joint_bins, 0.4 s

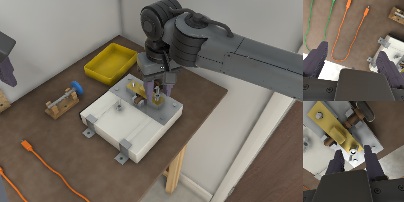R joints 1 1 -7 94 16 -95 21, 437 -232 947, 0 0 -100, -50 -87 0, 40. L joints 25 -5 -20 90 4 -111 28, 548 89 1122, 10 2 -99, 21 -98 0, 94. Torso joints 652. Camera 188 128 1412, 39 -53 -75, -79 -62 2

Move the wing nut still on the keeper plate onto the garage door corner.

128 128 128 128 128 128 128 0 128 128 128 128 128 128 128 255 128
